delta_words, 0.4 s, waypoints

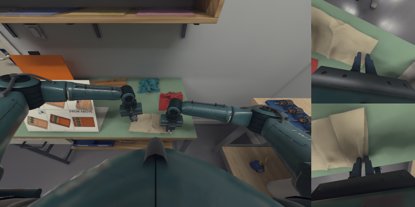R 78 557 296, -4 100 0, 100 4 -2, 11. L -128 522 343, -1 100 1, -99 0 -16, 13. Base. Head 0 48. Camera 575, 0 74 67, 100 0 0

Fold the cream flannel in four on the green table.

R up 3 tipaway 0 close 6 L right 0 B500500500 E500500
